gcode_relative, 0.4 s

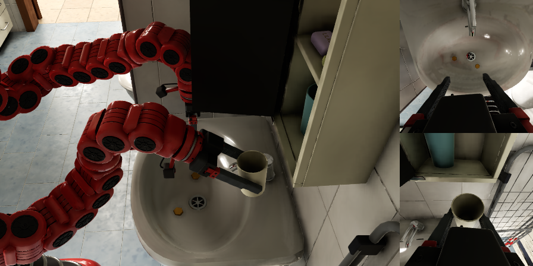R 765 -144 1176, 85 -12 -50, -14 -99 0, 55. L 655 169 996, 0 0 -100, 0 -100 0, 80. Camera 626 -608 1760, 5 71 -70, 100 -7 0

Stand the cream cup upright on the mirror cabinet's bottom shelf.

T1 G91 G1 X-0.4 Y0.1 Z15.2 A0.0 B0.0 C0.0 S44.9
T2 G91 G1 X0.0 Y0.3 Z15.8
